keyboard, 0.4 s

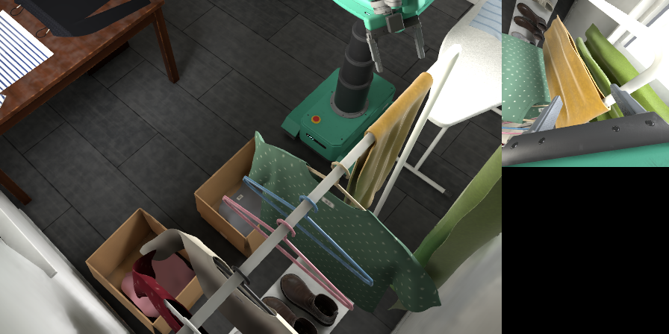R 324 917 774, 30 75 -59, 95 -23 20, 90. Camera 2321, -3 88 47, 100 3 0

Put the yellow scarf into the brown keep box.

> a12 r11 s28 k10 q12 x5
